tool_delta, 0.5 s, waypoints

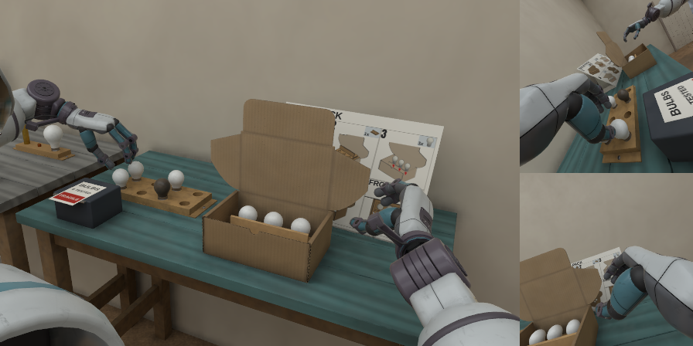R 229 388 782, -39 42 82, 68 -46 56, 60, tips 21 18 153, 30 98 155, 6 98 154. L -374 453 1172, 42 90 6, -90 41 12, 42, tips 21 -27 153, 34 -89 155, 9 -89 154. Base. Camera 561, 1 38 92, 100 -3 0

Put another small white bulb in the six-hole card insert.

R500500500500500500499t500500500i500500500m500500500 L505519540500500500506t500503500i500498500m500497500
